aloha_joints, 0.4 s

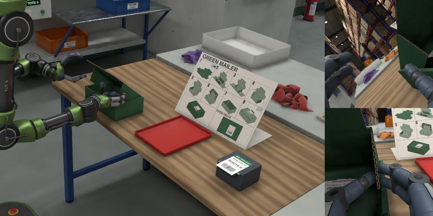R joints 0 -16 109 79 -42 15, 578 -144 891, 99 3 -12, 3 -100 0, 0, tips 0 -8 143, 12 5 144, -12 6 143. L joints 18 -9 105 73 -78 -40, 556 159 930, 82 -51 26, -18 -66 -73, 80, tips 0 49 146, 12 -48 146, -12 -48 147. Torso joints 564. Base. Camera -437 -1547 1748, 59 66 -46, 77 -64 7
[0.313, -0.163, 1.825, 1.267, -1.357, -0.693, 0.63, 0.000, 0.049, 0.146, 0.012, -0.048, 0.146, -0.012, -0.048, 0.147, -0.001, -0.276, 1.903, 1.380, -0.739, 0.254, 0.00, 0.000, -0.008, 0.143, 0.012, 0.005, 0.144, -0.012, 0.006, 0.143, 0.564, 0.000, 0.000, 0.000]

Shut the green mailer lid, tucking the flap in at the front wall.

[0.353, 0.183, 1.574, 1.028, -1.604, -1.260, 0.64, 0.000, 0.048, 0.145, 0.012, -0.049, 0.146, -0.012, -0.048, 0.147, -0.001, -0.274, 1.900, 1.370, -0.744, 0.263, 0.00, 0.000, 0.013, 0.130, 0.012, -0.020, 0.130, -0.012, -0.006, 0.136, 0.564, 0.000, 0.000, 0.000]
